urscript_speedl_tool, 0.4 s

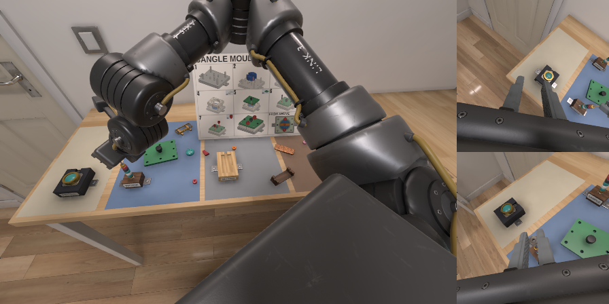R -299 341 303, -68 66 32, 42 0 91, 14. L -485 233 156, -39 73 56, 82 -1 58, 30. Base. Head -35 48. Camera 489, 0 75 66, 100 0 0

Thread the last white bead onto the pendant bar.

speedl(in_tool([-0.015, -0.002, 0.013, 0.00, 0.00, 0.00]), a=5) # right
rq_move(255) # right
speedl(in_tool([0.000, 0.000, 0.000, 0.00, 0.00, 0.00]), a=5) # left
rq_move(186) # left
set_base([0.000, 0.000, 0.000])
set_head([0.00, 0.00])
